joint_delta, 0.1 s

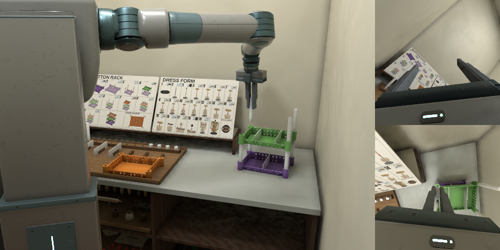R joints 65 93 -81 80 -91 68 -142, 412 -809 259, 9 -11 -99, -77 -64 0, 15. L joints -8 21 -24 121 -17 9 92, 524 67 347, 75 -56 37, -57 -25 78, 128. Torso joints 831. Base. Camera -1023 -166 624, 93 -22 -28, -23 -97 0

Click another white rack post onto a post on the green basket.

R498499497499501495499485 B500500500
